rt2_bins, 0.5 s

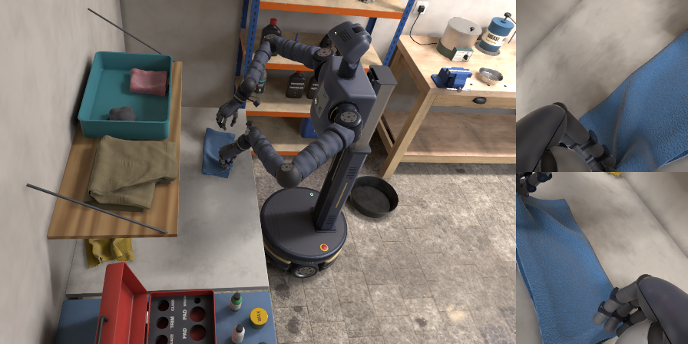R 497 -132 866, 0 0 -100, 86 51 0, 29, tips 15 25 124, 21 69 126, 4 69 125, -13 70 121, -27 72 109. L 509 112 857, -7 1 -100, -99 12 7, 0, tips 15 -39 124, 19 -52 126, 4 -49 125, -12 -47 122, -27 -49 109. Base. Camera 673 1385 2204, -16 -66 -73, -99 9 13

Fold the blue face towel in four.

0 128 128 128 128 128 128 176 128 128 128 128 128 128 128 128 128 128 128 128 128 128 128 115 128 114 128 131 128 255 128 128 128 128 128 128 128 128 128 128 128 128 128 128 128 128 128 128
